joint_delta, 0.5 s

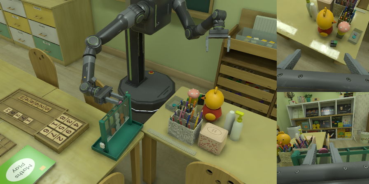R joints -25 72 48 22 64 -123, 356 -762 758, 99 11 1, 11 -99 0, 31. L joints 57 -20 81 14 -104 145, 611 -123 842, 29 -51 -81, -92 -37 -10, 110. Torso joints 494. Camera 1056 -1510 1580, -48 63 -60, 81 59 -2

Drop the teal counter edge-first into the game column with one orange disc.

R493503502507502498509
